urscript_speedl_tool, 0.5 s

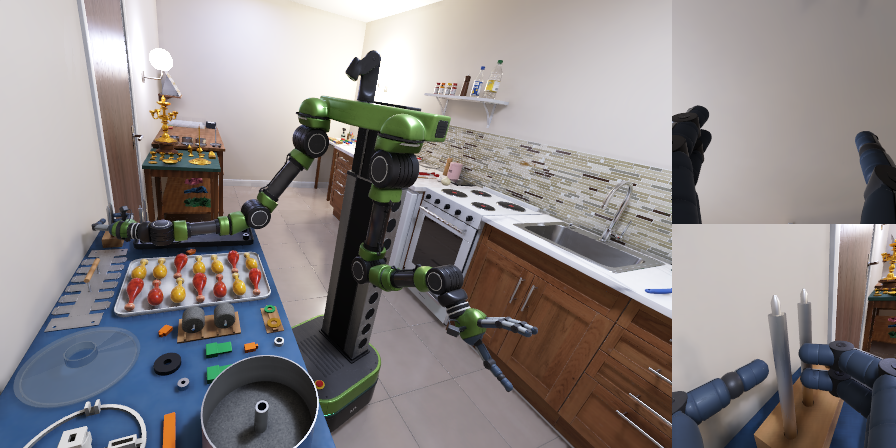R -779 545 1047, -85 1 53, 53 0 85, 24, tips 0 -21 129, 12 20 130, -12 20 130. L 465 462 490, 47 -8 -88, 4 100 -7, 126, tips 0 75 145, 12 -74 147, -12 -74 147. Base. Camera 652, 6 39 92, 99 -15 0

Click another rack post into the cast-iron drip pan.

speedl(in_tool([0.000, 0.000, 0.000, 0.00, 0.00, 0.00]), a=5) # right
rq_move(238) # right
set_thumb([0.000, 0.018, 0.000]) # right
set_index([0.000, -0.014, 0.001]) # right
set_middle([0.000, -0.017, 0.001]) # right
speedl(in_tool([0.000, 0.000, 0.000, 0.00, 0.00, 0.00]), a=5) # left
rq_move(0) # left
set_thumb([0.000, 0.000, 0.000]) # left
set_index([0.000, 0.000, 0.000]) # left
set_middle([0.000, 0.000, 0.000]) # left
set_base([0.000, 0.000, 0.000])
